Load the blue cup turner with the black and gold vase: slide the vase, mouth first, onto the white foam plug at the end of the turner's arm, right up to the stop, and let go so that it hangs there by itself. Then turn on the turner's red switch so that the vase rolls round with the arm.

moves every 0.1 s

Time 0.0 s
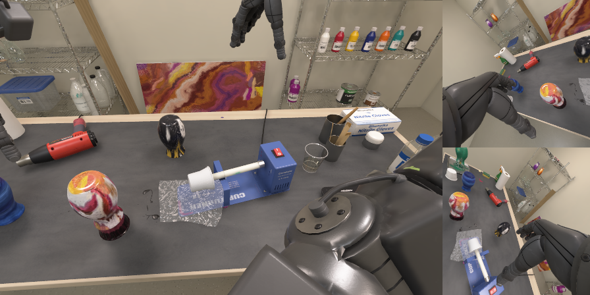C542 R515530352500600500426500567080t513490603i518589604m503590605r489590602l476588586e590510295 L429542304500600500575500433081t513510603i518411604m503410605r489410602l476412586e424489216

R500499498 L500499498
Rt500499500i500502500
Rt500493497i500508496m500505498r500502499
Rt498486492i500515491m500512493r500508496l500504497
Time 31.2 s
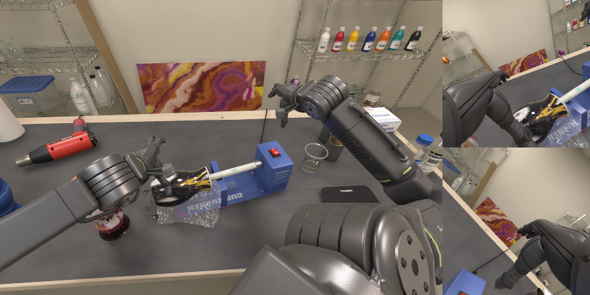C542 R540583386494591541479459589080t513485601i517590604m503595603r490594599l476592582e594586299 L466596341529590532525525407081t513531589i518390589m503389591r489389587l474396571e408567248

hold
hold
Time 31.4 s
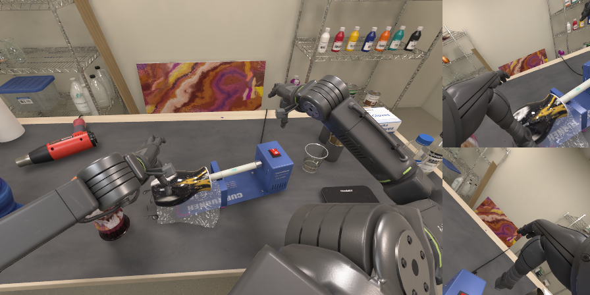C542 R540583386494591541479459589080t513485601i517591604m503595603r490594599l476592582e594586299 L466596341529590532525525407081t513531589i518390589m503389591r489389587l474396571e408567248

hold
hold
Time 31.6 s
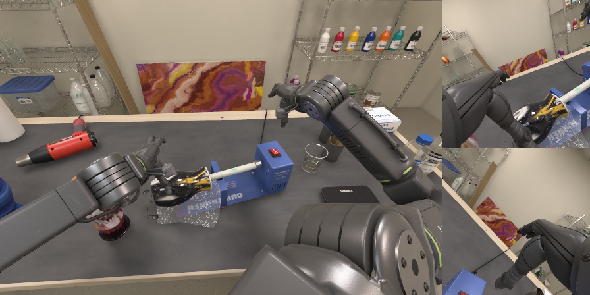C542 R540583386494591541479459589080t513485601i517591604m503595603r490594599l476592582e594586299 L466596341529590532525525407081t513531589i518390589m503389591r489389587l474396571e408567248

hold
hold
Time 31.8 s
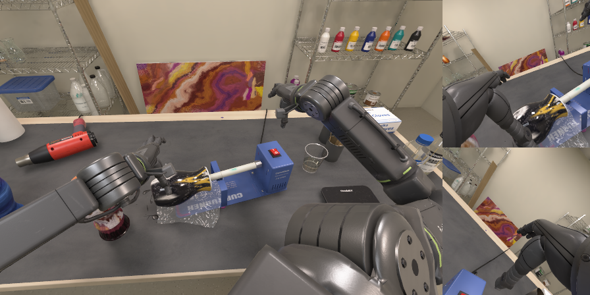C542 R540583386494591541479459589080t513485601i517591604m503595603r490594599l476592582e594586299 L466596341529590532525525407081t513531589i518390589m503389591r489389587l474396571e408567248

hold
hold
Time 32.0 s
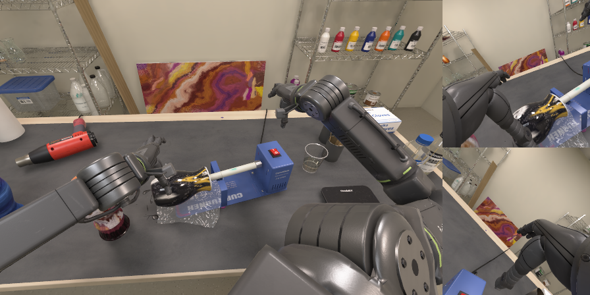C542 R540583386494591541479459589080t513485601i517591603m503595603r490594599l476592582e594586299 L466596341529590532525525407081t513531589i518390589m503389591r489389587l474396571e408567248

hold
hold
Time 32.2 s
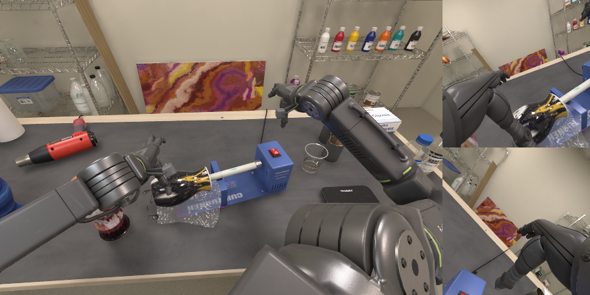C542 R540583386494591541479459589080t513485601i517591603m503595603r490594599l476592582e594586299 L466596341529590532525525407081t513531589i518390589m503389591r489389587l474396571e408567248

hold
hold
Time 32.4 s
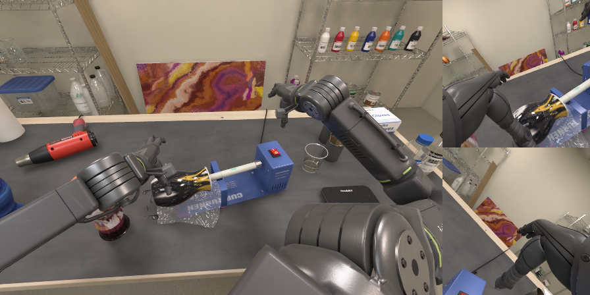C542 R540583386494591541479459589080t513485601i517591603m503595603r490594599l476592582e594586299 L466596341529590532525525407081t513531589i518390589m503389591r489389587l474396571e408567248

hold
Ri500503498
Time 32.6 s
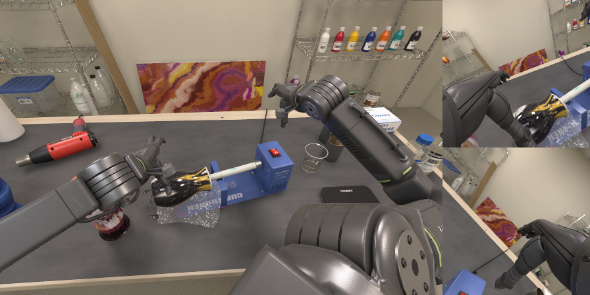C542 R540583386494591541479459589080t513485601i517591603m503595603r490594599l476592582e594586299 L466596341529590532525525407081t513531589i518390589m503389591r489389587l474396571e408567248

hold
hold
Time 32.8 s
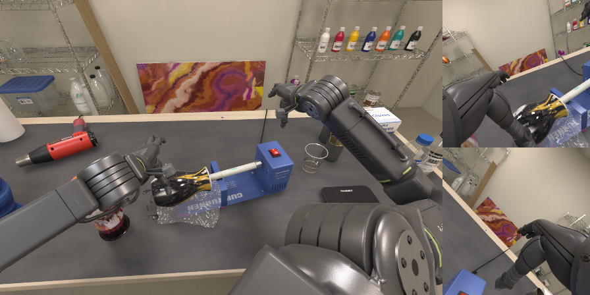C542 R540583386494591541479459589080t513485601i517591603m503595603r490594599l476592582e594586299 L466596341529590532525525407081t513531589i518390589m503389591r489389587l474396571e408567248

hold
hold
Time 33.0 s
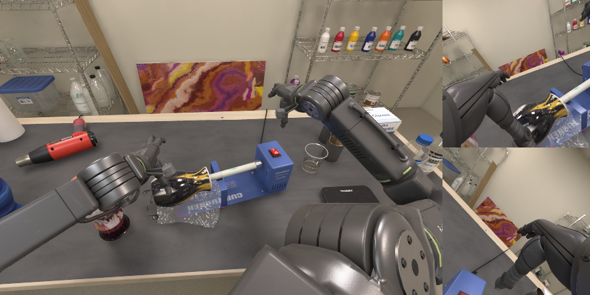C542 R540583386494591541479459589080t513485601i517591603m503595603r490594599l476592582e594586299 L466596341529590532525525406081t513531589i518390589m503389591r489389587l474396571e408567248

hold
hold
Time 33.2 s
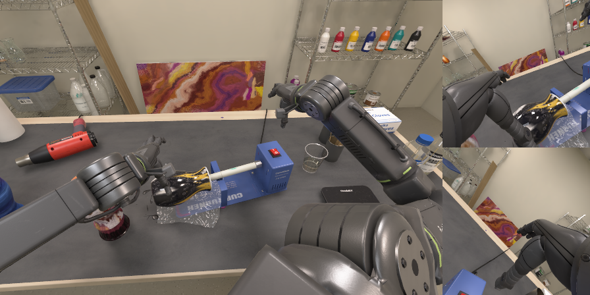C542 R540583386494591541479459589080t513485601i517591603m503595603r490594599l476592582e594586299 L466596341529590532525525407081t513531589i518390589m503389591r489389587l474396571e408567248

hold
hold
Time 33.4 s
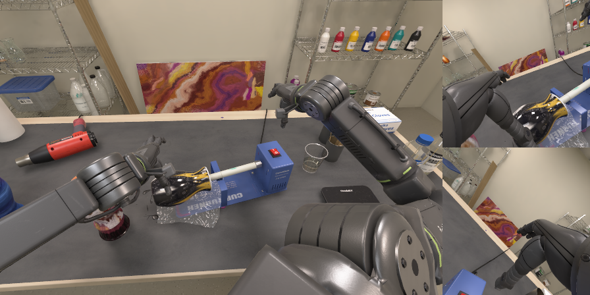C542 R540583386494591541479459589080t513485601i517591603m503595603r490594599l476592582e594586299 L466596341529590532525525407081t513531589i518390589m503389591r489389587l474396571e408567248

hold
hold
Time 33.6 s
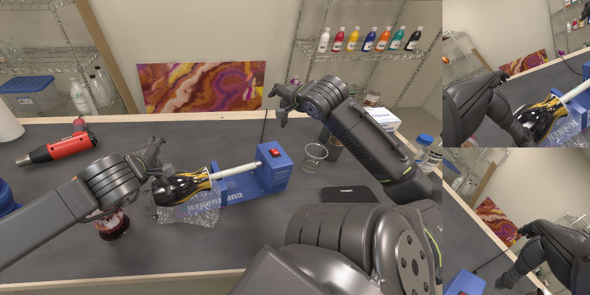C542 R540583386494591541479459589080t513485601i517591603m503595603r490594599l476592582e594586299 L466596341529590532525525407081t513531589i518390589m503389591r489389587l474396571e408567248

hold
hold
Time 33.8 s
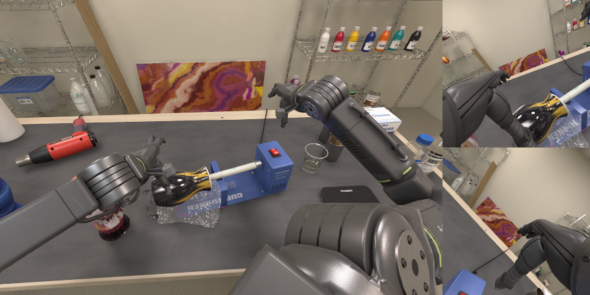C542 R540583386494591541479459589080t513485601i517591603m503595603r490594599l476592582e594586299 L466596341529590532525525407081t513531589i518390589m503389591r489389587l474396571e408567248

hold
hold
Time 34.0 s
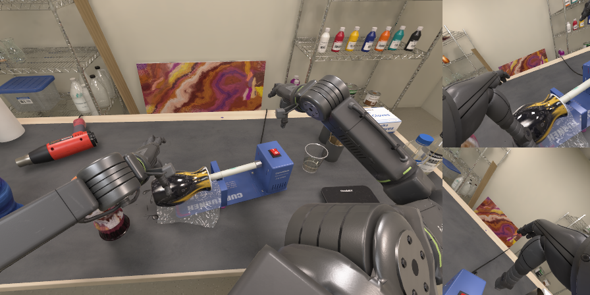C542 R540583386494591541479459589080t513485601i517591603m503595603r490594599l476592582e594586299 L466596341529590532525525406081t513531589i518390589m503389591r489389587l474396571e408567248

hold
hold
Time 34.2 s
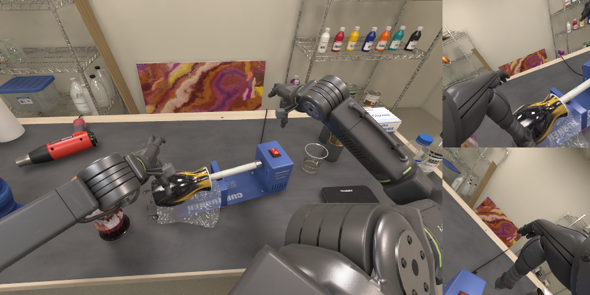C542 R540583386494591541479459589080t513485601i517591603m503595603r490594599l476592582e594586299 L466596341529590532525525407081t513531589i518390589m503389591r489389587l474396571e408567248

done
